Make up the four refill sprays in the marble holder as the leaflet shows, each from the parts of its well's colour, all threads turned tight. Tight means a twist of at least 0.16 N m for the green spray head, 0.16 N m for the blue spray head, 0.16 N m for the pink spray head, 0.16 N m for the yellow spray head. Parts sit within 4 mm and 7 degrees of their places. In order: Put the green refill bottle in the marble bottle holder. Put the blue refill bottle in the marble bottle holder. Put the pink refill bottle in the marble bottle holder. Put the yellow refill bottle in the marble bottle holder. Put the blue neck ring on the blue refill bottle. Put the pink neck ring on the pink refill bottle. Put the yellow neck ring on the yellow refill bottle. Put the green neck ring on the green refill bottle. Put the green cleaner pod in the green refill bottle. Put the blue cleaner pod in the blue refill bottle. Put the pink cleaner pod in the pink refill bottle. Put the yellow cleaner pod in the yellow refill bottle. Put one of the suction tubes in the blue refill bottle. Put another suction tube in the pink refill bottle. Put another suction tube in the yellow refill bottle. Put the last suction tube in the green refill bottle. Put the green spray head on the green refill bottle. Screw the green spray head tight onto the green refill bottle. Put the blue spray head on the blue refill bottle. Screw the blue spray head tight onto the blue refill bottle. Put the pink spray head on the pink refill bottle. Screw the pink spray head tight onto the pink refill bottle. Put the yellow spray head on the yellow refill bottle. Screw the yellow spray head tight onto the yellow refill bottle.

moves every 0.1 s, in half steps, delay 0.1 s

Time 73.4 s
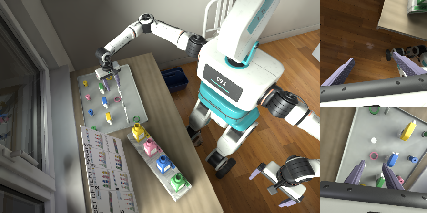C556 R427762457500600501416501445058e482683507 L606732298500600500434500575128e676686313

R500580500
R500562500
R498540501498500501500
R499518498
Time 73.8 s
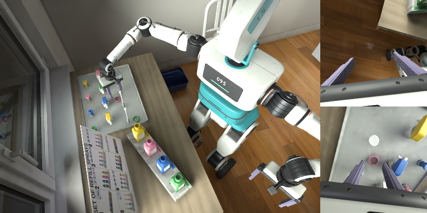C556 R427781457500600501416501445058e480687503 L606732298500600500434500575128e676686313

hold
hold
hold
R501514502
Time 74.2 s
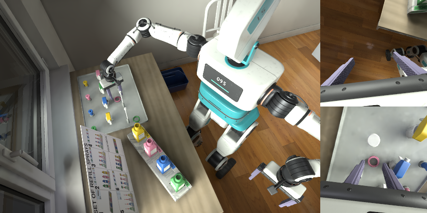C556 R427782457500600500416500445058e480687503 L606732298500600500434500575128e676686313

R501530502e492500491
R500534500
R499528498
R500524500
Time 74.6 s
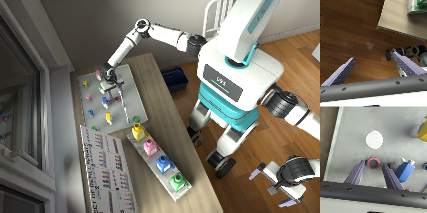C556 R427788457500600500416500445058e479687502 L606732298500600500434500575128e676686313

R500518500
hold
hold
hold
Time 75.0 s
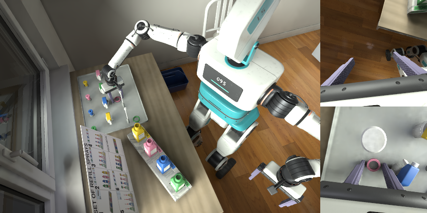C556 R427791457500600500416500445058e478688500 L606732298500600500434500575128e676686313

R500500500500500500460
R500500500500500500460
R500500500500500500460
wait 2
R500500500500500500460
R500500500500500500490
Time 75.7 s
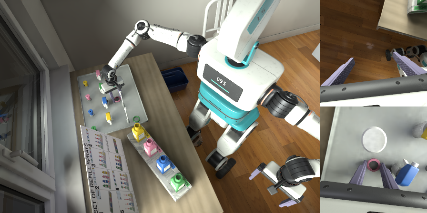C556 R427791457500600500416500445043e478688500 L606732298500600500434500575128e676686313

R500500500500500500490
R500486500500500500490
R501460502
R500430500
R500406500
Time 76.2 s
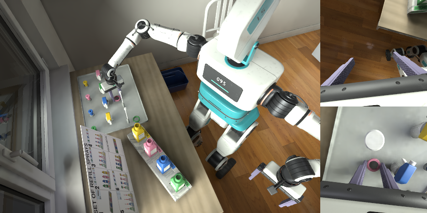C556 R427787457500600500416500445043e479687502 L606732298500600500434500575128e676686313

R502394499
R502392499
R508396488500498497500
R520404471500496497500
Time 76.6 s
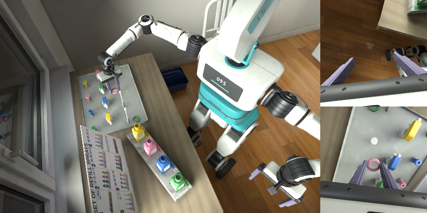C556 R427765457499600500416499445043e482684507 L606732298500600500434500575128e676686313

R533420449502496499500
R544444427502494499500e487480477
R552466415500492500500e480476467
R555480410500492500500
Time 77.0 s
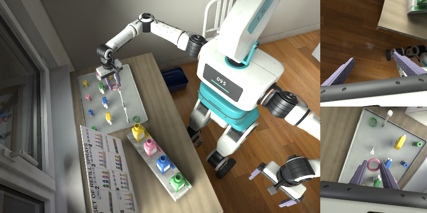C556 R434747446500600500418500442043e481681505 L606732298500600500434500575128e676686313

R557486409499494498500
R557490409499494498500
R558490407499492498500
R557488409499492498500
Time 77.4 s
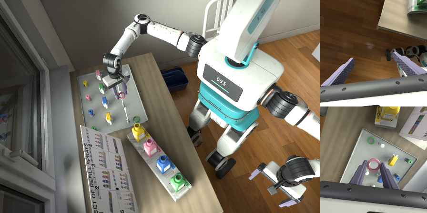C556 R446743426499600500421500438043e476676496 L606732298500600500434500575128e676686313

R557488409499492498500
R557488409499492498500e482476424
R557488409500494500500e486474421
R557488409498494501500e491478417
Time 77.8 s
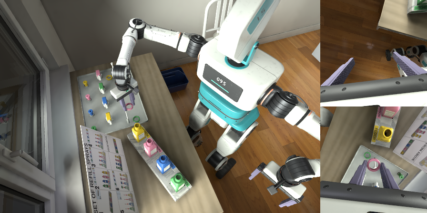C556 R459741406500600500425500433043e471672480 L606732298500600500434500575128e676686313

R557488409497492500500
R557486409499492498500
R557488409499492498500
R556488407500492500500
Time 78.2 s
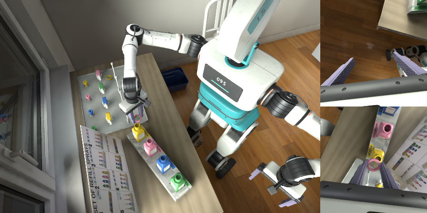C556 R473738383500600501430500429043e470667455 L606732298500600500434500575128e676686313

R555492410498494501500
R554498414497494500500
R540512436497494500500
R519530469
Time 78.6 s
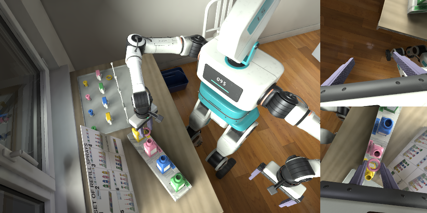C556 R483736366500600500433500426043e473666440 L606732298500600500434500575128e676686313

R502530493
R498516501
hold
hold
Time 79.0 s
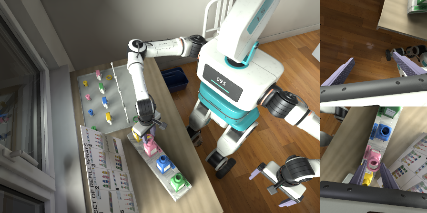C556 R486742362500600499434500425043e474669436 L606732298500600500434500575128e676686313

hold
R498518501
R498534501502500499500
R498528501
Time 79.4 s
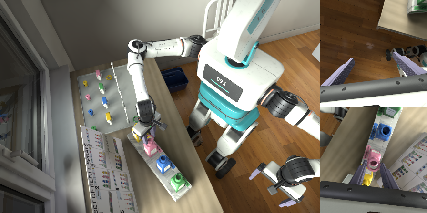C556 R486744362500600500434500425043e474669436 L606732298500600500434500575128e676686313

R499514498
R500510500
R500512500
R500508500
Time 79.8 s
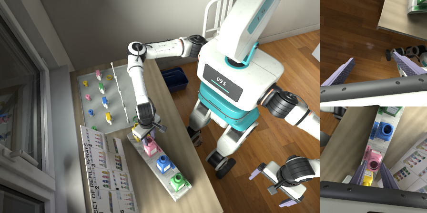C556 R486748362500600500434500425043e473672436 L606732298500600500434500575128e676686313

hold
hold
R500500503
R500492503
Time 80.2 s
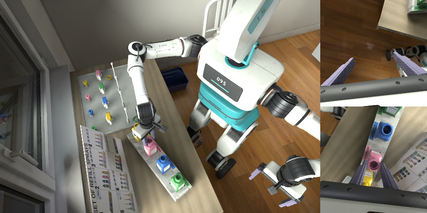C556 R486748362500600500434500425043e473672436 L606732298500600500434500575128e676686313

R500488500
R502490499
hold
hold
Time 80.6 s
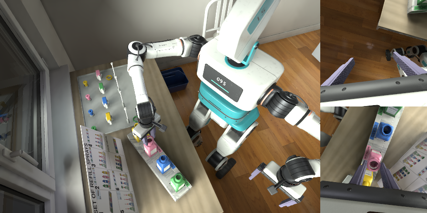C556 R486746362500600500434500425043e473671436 L606732298500600500434500575128e676686313

hold
R499504498
R499508498500502503500
R500512500
R500512500500500500500e500498500
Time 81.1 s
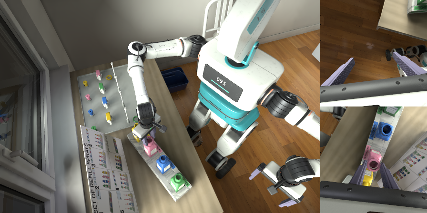C556 R486747362499600500433499426043e473671435 L606732298500600500434500575128e676686313

R500508500
hold
hold
hold
R500516500
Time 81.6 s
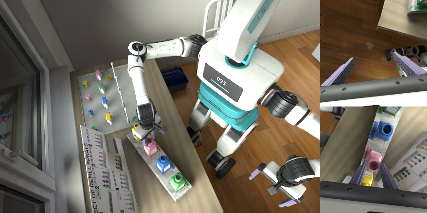C556 R486749362500600500434500425043e473671435 L606732298500600500434500575128e676686313

R498532501
R500532500
R500522500
R500510500
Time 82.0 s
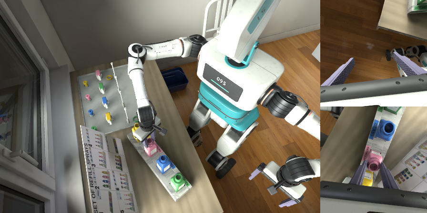C556 R486754362500600500433500425043e473674434 L606732298500600500434500575128e676686313

hold
hold
R500500500500500500515
hold
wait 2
